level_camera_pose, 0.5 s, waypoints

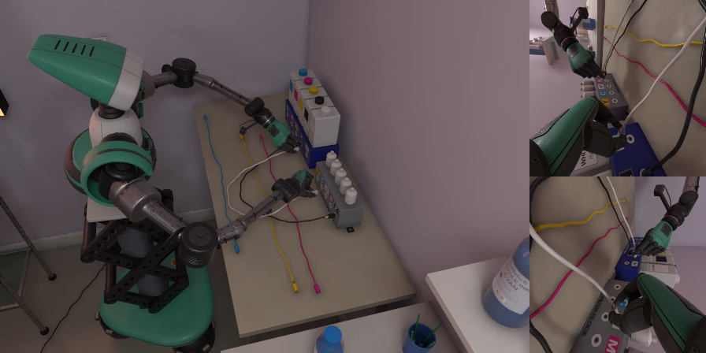R 159 1058 1001, 71 68 17, -24 1 97, 3, tips 15 33 124, 16 58 126, 7 45 63, -11 43 56, -22 42 51. L 105 1053 1227, 69 70 17, -23 -1 97, 3, tips 15 -33 124, 16 -58 126, 7 -45 63, -10 -43 56, -22 -42 51. Base. Camera 1138, 0 70 71, 100 1 0
R540764500571568517476501597003t500500500i500500500m500500500r500500500l500500500 L526763557569570517477499597003t500500500i500500500m500500500r500500500l500500500 B500500500

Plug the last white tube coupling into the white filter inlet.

R544772501569571517475501597000t501512496i502488496m500500499 L530772557566573516477499597000t502487496i502513496l501501501
